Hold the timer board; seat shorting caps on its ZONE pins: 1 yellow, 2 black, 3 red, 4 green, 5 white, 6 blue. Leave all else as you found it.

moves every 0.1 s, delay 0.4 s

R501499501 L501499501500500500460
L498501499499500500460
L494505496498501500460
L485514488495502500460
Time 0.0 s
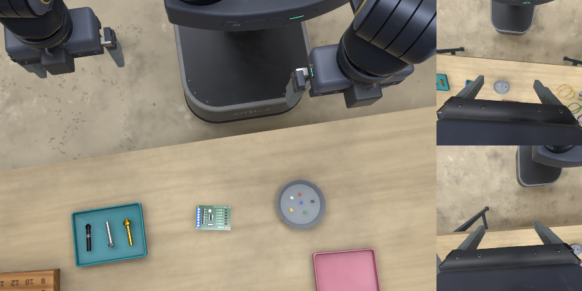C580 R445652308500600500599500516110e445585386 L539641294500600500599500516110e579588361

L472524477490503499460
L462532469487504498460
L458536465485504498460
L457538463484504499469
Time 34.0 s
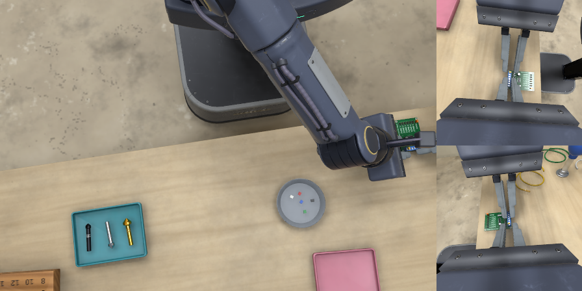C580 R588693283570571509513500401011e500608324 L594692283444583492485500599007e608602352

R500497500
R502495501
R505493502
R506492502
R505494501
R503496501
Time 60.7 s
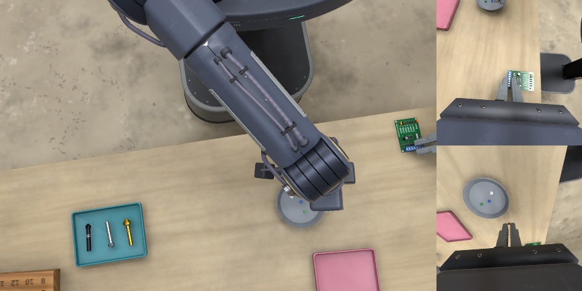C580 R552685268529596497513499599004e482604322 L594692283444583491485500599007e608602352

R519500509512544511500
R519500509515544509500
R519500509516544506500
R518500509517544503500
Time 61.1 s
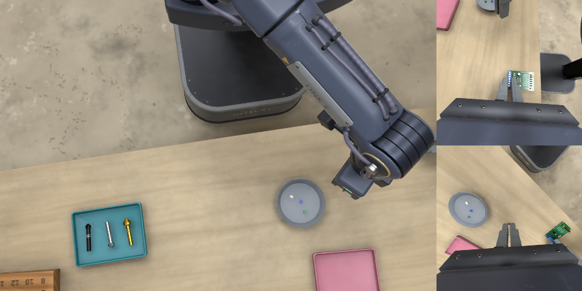C580 R560685271502600498573499569004e505608326 L594692283444583492485500599007e608602352

R518500509517544500500
R518500509517544497500
R518500509517544494500
R518500508516544492500
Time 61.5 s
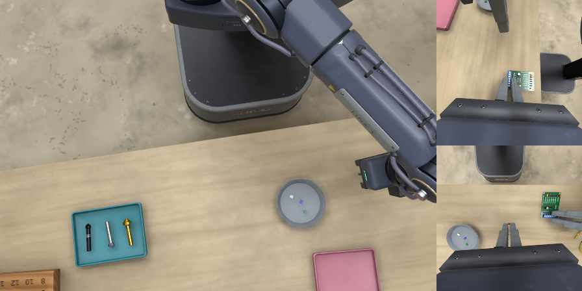C580 R570685275498597523600500508004e518626321 L594692283444583491485500599007e608602352

R519499507514544489500
R519498508512545487500
R518498508509545485500
R514502507506540487500
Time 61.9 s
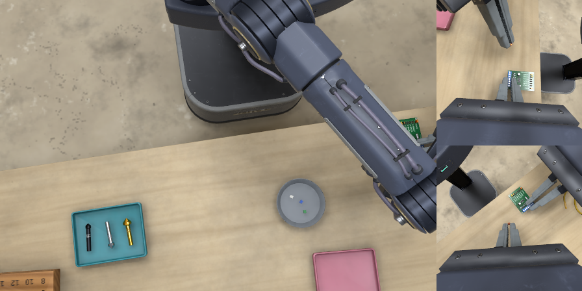C580 R578685279525589539584500445004e513627317 L594692283444583492485500599007e608601352

R509509505503532490500
R504513503501521494500
R500514501500509498500
R499511501500503499500
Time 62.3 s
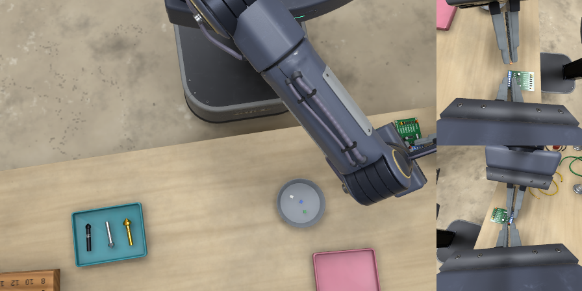C580 R587686282563575522532500405004e499611321 L594692283444583491485500599007e608602352

R499507501
R499503501
R499502501
hold
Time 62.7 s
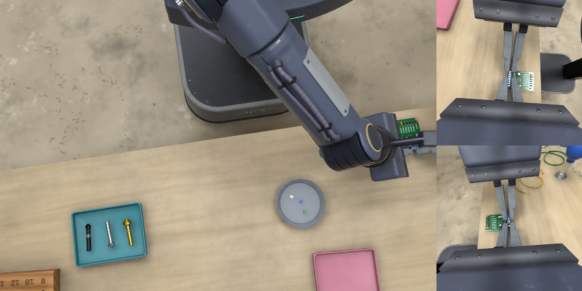C580 R588691283570571510513500401004e496609321 L594692283444583492485500599007e608602352

hold
R499501501500500501509
R499500501500500501510
R499500501500499501506
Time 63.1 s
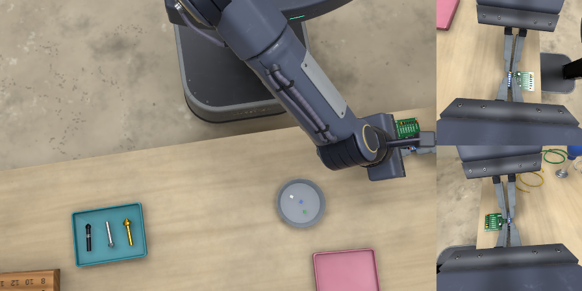C580 R588692283570570509513500401004e496610321 L594692283444583492485500599007e608602352

hold
hold
hold
hold
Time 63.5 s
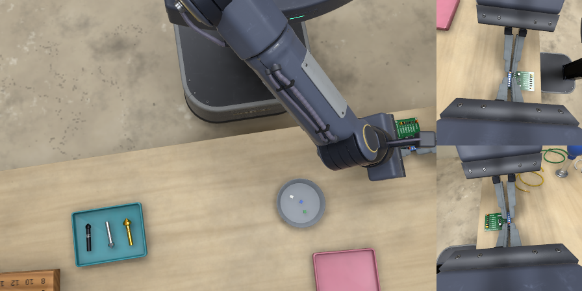C580 R588692283570571510513500401006e496610321 L594692283444583492485500599007e608602352

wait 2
R501497500
R502495501
R504493502
R506492502
R506493502
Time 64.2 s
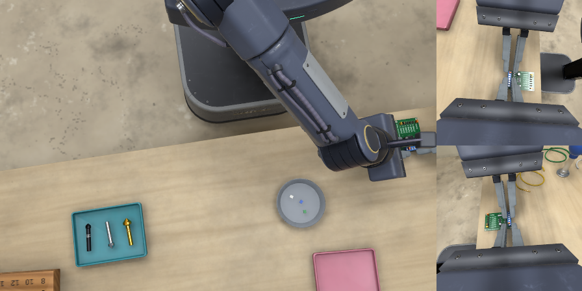C580 R588692283570571510514501401010e496610321 L594692283444583491485500599007e608602352

R504497502
R501499501
hold
R499499501500500499490
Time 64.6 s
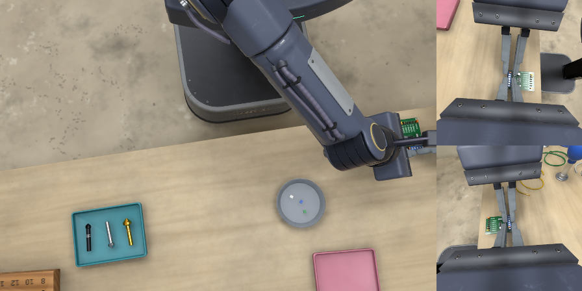C580 R590690283570571510514500401010e498609322 L594692283444583491485500599007e608602352

hold
hold
hold
hold
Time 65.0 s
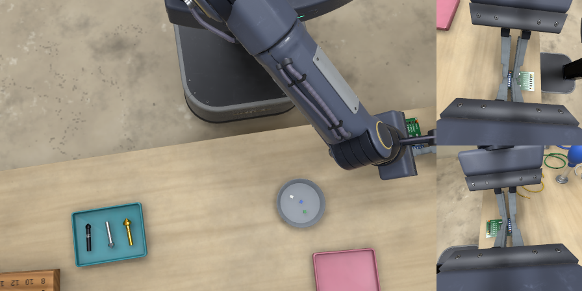C580 R591689283570571510514501401010e498609322 L594692283444583491485500599007e608602352

hold
hold
hold
R499498501
